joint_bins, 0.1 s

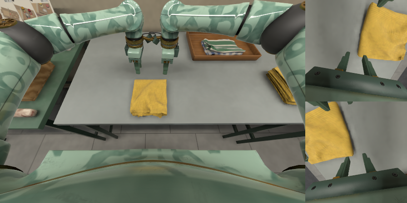R joints 105 16 -102 77 130 -98 5, 545 -64 887, -8 0 -100, 99 -9 -8, 38. L joints 98 16 -93 76 127 -108 -1, 550 70 885, -9 0 -100, -99 8 9, 38. Torso joints 255. Base. Head 0 63. Camera 165 0 1269, 45 0 -89, 0 -100 0

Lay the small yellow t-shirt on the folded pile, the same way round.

125 127 128 128 126 129 126 89 125 130 127 133 125 131 131 89 128 128 128 128 128 128
